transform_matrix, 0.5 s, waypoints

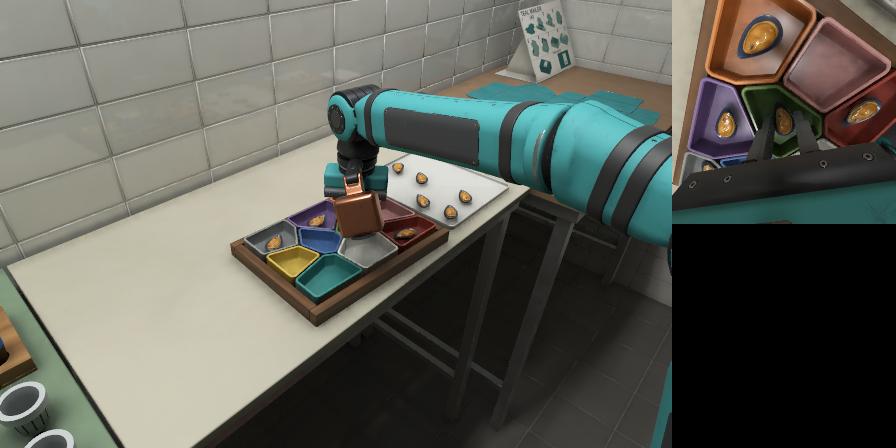R 709 -38 31, 0 0 -100, -69 -73 0, 28. Camera 146 433 539, 66 -50 -57, -60 -80 0
matrix: 0.727 -0.687 0.001 0.709 -0.687 -0.727 -0.003 -0.038 0.003 0.001 -1.000 0.031; gripper: 0.028

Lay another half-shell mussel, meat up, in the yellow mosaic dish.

matrix: 0.727 -0.687 0.008 0.709 -0.687 -0.727 -0.002 -0.038 0.007 -0.005 -1.000 0.038; gripper: 0.043
